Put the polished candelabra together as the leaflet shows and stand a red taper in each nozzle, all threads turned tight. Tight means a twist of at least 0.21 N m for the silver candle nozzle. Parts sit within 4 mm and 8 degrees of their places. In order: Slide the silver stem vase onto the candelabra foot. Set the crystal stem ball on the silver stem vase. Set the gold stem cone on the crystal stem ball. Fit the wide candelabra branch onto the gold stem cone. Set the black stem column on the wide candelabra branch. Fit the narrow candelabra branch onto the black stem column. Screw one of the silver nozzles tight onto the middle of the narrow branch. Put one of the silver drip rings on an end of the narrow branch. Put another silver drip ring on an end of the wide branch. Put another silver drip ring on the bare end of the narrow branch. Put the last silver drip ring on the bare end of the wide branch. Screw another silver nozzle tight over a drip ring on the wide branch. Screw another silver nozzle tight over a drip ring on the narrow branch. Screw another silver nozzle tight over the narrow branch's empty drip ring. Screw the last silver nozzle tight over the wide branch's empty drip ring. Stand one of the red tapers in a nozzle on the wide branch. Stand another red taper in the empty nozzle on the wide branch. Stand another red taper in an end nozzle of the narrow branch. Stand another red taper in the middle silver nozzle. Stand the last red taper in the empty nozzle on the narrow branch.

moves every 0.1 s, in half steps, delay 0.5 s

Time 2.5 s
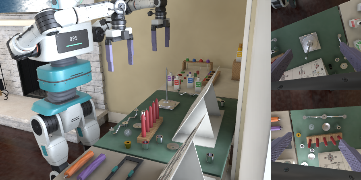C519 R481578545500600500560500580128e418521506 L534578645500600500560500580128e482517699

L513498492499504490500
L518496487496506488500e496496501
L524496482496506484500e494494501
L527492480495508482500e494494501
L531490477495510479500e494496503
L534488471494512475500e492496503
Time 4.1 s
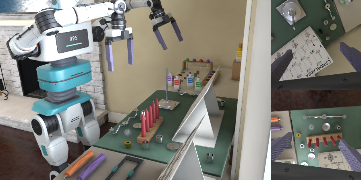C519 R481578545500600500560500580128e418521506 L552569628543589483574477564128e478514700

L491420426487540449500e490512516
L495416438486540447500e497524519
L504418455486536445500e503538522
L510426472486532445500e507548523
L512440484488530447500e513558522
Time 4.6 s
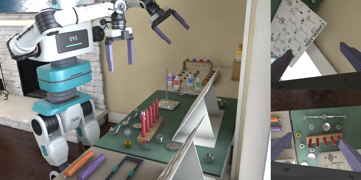C519 R481578545500600500560500580128e418521506 L557553607565563457576451543128e475512701

L506454489491528449500e519564519
L494470487495528450500
L477488481499532450500
L464506477501534449500e525572504
L452524473503536453500e524570501
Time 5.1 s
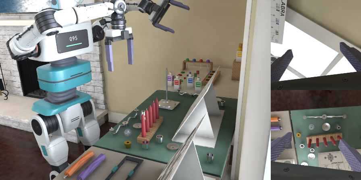C519 R481578545500600500560500580128e418521506 L556530593566521428554420527128e474519706

L443538468501540465500e529570492
L450538473496538486500e529564490
L467526481492532511500e524548484
L478512487490528528500e522534483
Re498500500 L482508484493528533500e521528481
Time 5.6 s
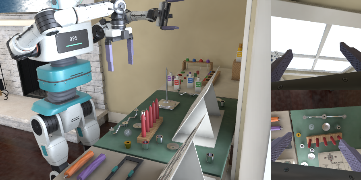C519 R481578545500600500560500580128e418521506 L553524588544490411517403519128e480536710

L479506479497528533500e527524478
L471508470499532536500e532518473
L471514468505530534500e530508473
L469514468509528531500e528502472
L465516467512528529500e526498468
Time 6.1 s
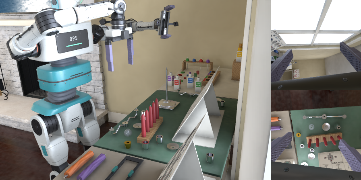C519 R481578545500600500560500580128e418521506 L541532582512482402519404520128e486551706

L465520467518528528500e528492470
L465522471522526525500e525484466
Re500502500 L466522473526524525500e524478468
Re500502500 L468524476529520522500e522472469
L475526481533518519500e518466469
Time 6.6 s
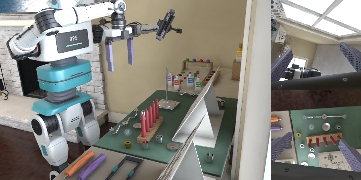C519 R481578545500600500560500580128e418521506 L534535574490484402552415508128e494555699

L482526486537514517500e516460469
L488528488540508510500e512458472
L501530490541500504500e510456472
L517530491542492496500e508454473
L534528495543486490500e504448471
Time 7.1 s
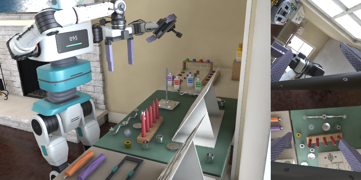C519 R481578545500600500560500580128e418521506 L524541566469501405569432476128e501550690

L546522499542482484500e500444472
L556514508542478482500e496444472
L555512520542474480500e491442477
L546524538547478479500
L529542558556484480500
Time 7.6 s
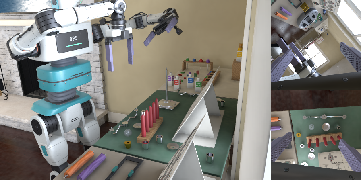C519 R481578545500600500560500580128e418521506 L523549563464533413572451451128e504539682

L513554577562488481500
L505554590564492483500
L503544592560494485500
L503534591555494488500
L502522587549494489500e496484484
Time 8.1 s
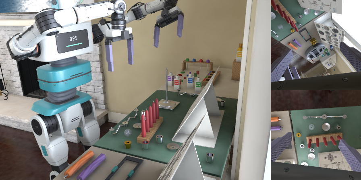C519 R481578545500600500560500580128e418521506 L537555567489571431575460447128e503523675

L504510580545492489500e498488486
L504502572541492488500
L505496564537492489500
L504492556531492489500
L505488546525494490500
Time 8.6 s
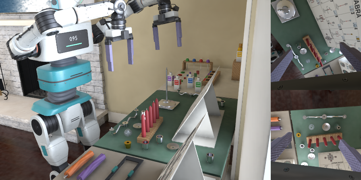C519 R481578545500600500560500580128e418521506 L539567591507598480575482437128e499513670

L504488540521494493500
L503488532517494493500e501498494
L503492522513496494500
L502496514508498497500
L501498506
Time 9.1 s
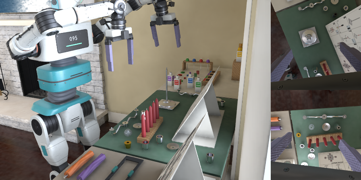C519 R481578545500600500560500580128e418521506 L541568610518597517579496439128e497509667

L500498502502500500500
hold
hold
hold
R502500500
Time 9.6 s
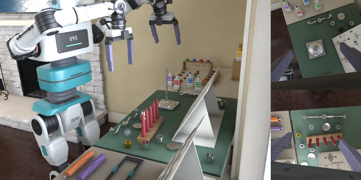C519 R481578545500600500560500580128e418521506 L542565618523592531582500442128e497508666

R506500499499500496500
R512498498497502492500
R518496497496504488500e492488499
R524496497497502482500e487484496
R529492494497502478500e483482494
R536490495494504475500e483480496
